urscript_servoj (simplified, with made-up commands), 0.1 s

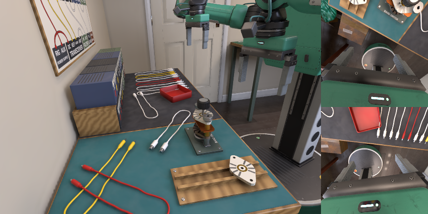R joints 109 56 -89 124 -71 98 -110, 444 -232 219, 0 0 -100, 0 -100 0, 110. L joints 98 43 -86 112 99 -97 69, 526 176 172, 0 0 -100, 1 -100 0, 110. Torso joints 495. Base. Camera 956 490 359, -35 -82 -46, -90 43 -7
right: servoj([1.9047, 0.9723, -1.5491, 2.1717, -1.2461, 1.7065, -1.9168])
right: rq_move(0)
left: servoj([1.7024, 0.7586, -1.4927, 1.9467, 1.7223, -1.6928, 1.2125])
left: rq_move(0)
set_torso([0.495])
set_base([0.000, 0.000, 0.0000])

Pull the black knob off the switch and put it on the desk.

left: servoj([1.7314, 0.7167, -1.4867, 1.8703, 1.7447, -1.7155, 1.4173])
left: rq_move(35)
set_base([0.000, 0.000, 0.0001])
